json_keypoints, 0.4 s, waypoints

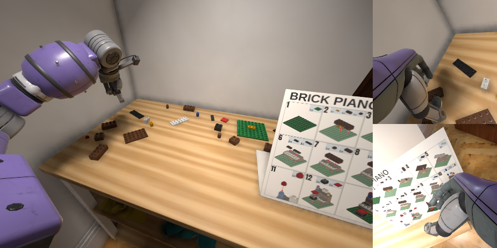R 508 -315 271, -14 81 -56, 85 -19 -48, 37, tips 15 21 124, 24 73 125, 6 72 125, -10 40 66. L 475 571 153, 0 0 -100, -35 -94 0, 25, tips 16 -19 106, 17 -75 107, 6 -43 74, -10 -40 65. Base. Head 35 35. Camera 201 50 399, 67 47 -57, 57 -82 0
{"right": {"points": [524.8, -413.2, 338.1, 483.4, -310.2, 284.3, 532.0, -320.7, 256.7], "thumb": [14.7, 20.8, 124.4], "index": [23.6, 72.6, 125.1], "middle": [6.0, 72.5, 125.2], "ring": [-10.1, 40.4, 66.1]}, "left": {"points": [474.9, 571.2, 272.5, 466.9, 550.1, 152.5, 482.9, 592.5, 152.5], "thumb": [16.2, -18.6, 106.1], "index": [16.8, -74.6, 107.1], "middle": [6.2, -43.2, 74.5], "ring": [-9.8, -40.1, 65.5]}, "base": [0.0, 0.0, 0.000], "head": [0.609, 0.611]}

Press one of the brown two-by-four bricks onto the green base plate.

{"right": {"points": [524.6, -412.8, 338.2, 483.3, -309.8, 284.4, 531.9, -320.4, 256.9], "thumb": [14.5, 20.3, 124.2], "index": [24.1, 71.9, 125.6], "middle": [6.5, 72.5, 125.0], "ring": [-10.1, 40.4, 66.2]}, "left": {"points": [475.0, 571.5, 272.2, 466.8, 550.6, 152.2, 482.8, 592.8, 152.3], "index": [16.8, -74.7, 107.1], "middle": [6.2, -43.2, 74.6], "ring": [-9.8, -40.1, 65.3]}, "base": [0.1, -0.5, 0.010], "head": [0.606, 0.611]}
